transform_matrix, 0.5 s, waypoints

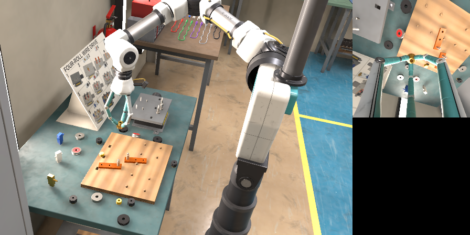R 509 -121 117, 1 1 -100, 1 100 1, 16, tips 0 -13 199, 13 9 200, -14 7 200. Camera 86 879 918, 17 -80 -57, -95 -29 12
matrix: -1.000 0.009 0.008 0.509 0.009 1.000 0.010 -0.121 -0.008 0.010 -1.000 0.117; gripper: 0.016; thumb: 0.000 -0.013 0.199; index: 0.013 0.009 0.200; middle: -0.014 0.007 0.200

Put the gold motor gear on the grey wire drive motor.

matrix: -0.990 0.144 0.002 0.425 0.144 0.990 0.005 -0.324 -0.001 0.006 -1.000 0.144; gripper: 0.002; thumb: 0.000 -0.001 0.195; index: -0.003 -0.002 0.193; middle: 0.003 -0.002 0.193
